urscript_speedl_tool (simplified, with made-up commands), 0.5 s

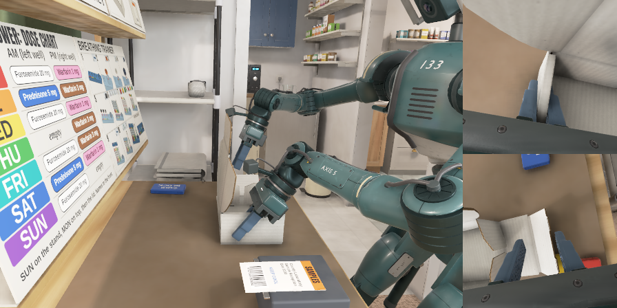R 27 286 1022, -39 91 -14, -8 12 99, 44. L 26 351 702, -61 79 -5, -7 1 100, 9. Base. Camera 387, 1 24 97, 100 -3 0

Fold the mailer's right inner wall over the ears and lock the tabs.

right: speedl(in_tool([-0.023, 0.010, 0.046, 0.00, 0.00, 0.01]), a=5)
right: rq_move(152)
left: speedl(in_tool([0.000, 0.000, 0.000, 0.00, 0.00, 0.00]), a=5)
left: rq_move(255)
set_base([0.000, 0.000, 0.000])
